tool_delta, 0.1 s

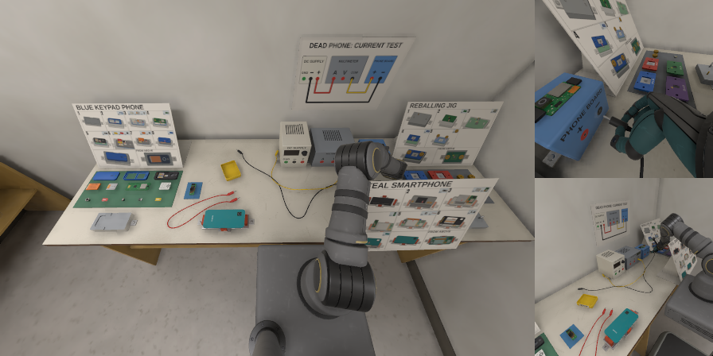R 516 673 527, -19 75 64, 97 24 0, 2, tips 15 28 90, 16 47 91, 5 38 53. Base. Camera 736, 0 82 57, 100 0 0

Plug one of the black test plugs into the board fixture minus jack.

R492530519499502504498t503519489i504482486m500500500 B500500500
